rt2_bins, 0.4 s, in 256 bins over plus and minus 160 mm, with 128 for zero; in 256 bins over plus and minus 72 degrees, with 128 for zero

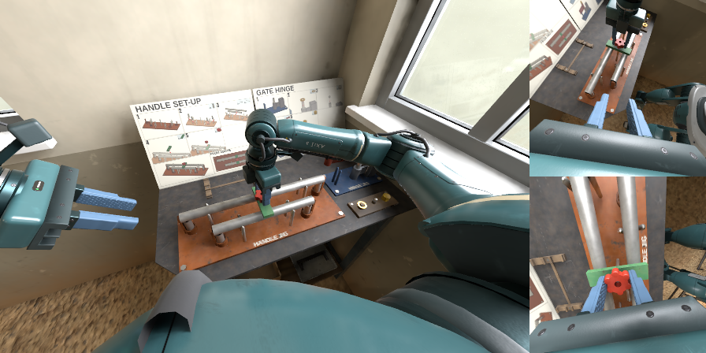R 418 -138 127, 0 0 -100, -100 -7 0, 39. L 353 127 265, 11 -63 -76, -99 -17 -1, 33. Base. Head -20 45. Camera 106 -29 528, 67 -25 -70, -35 -94 0

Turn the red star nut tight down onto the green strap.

0 128 128 128 128 128 117 254 128 128 128 128 128 128 179 128 128 128 128 128
